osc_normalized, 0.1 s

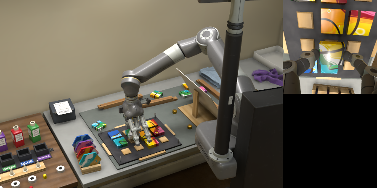R 492 356 81, 0 0 -100, -98 -19 0, 52, tips 0 -35 177, 30 124 157, 0 40 179, -30 125 157. Base. Camera -1204 769 1363, 82 -22 -52, -27 -96 -1

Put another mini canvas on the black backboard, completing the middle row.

[-0.003, -0.003, -0.021, 0.000, 0.000, 0.000, 0.52, 0.000, 0.000, 0.000, 0.000, 0.000, 0.000, 0.000, 0.000, 0.000, 0.000, 0.000, 0.000, 0.000, 0.000, 0.000]
